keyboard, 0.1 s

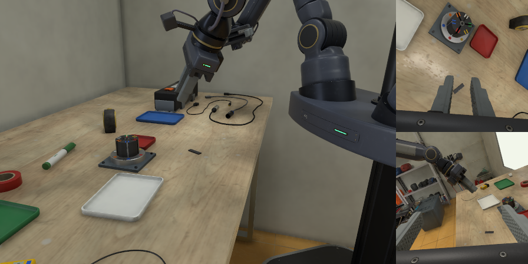R 96 38 997, -30 7 -95, -90 30 31, 110. L -33 139 663, -39 86 32, -15 -41 90, 23. Camera 319, 0 33 94, 100 -1 0

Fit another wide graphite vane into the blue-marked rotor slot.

esc
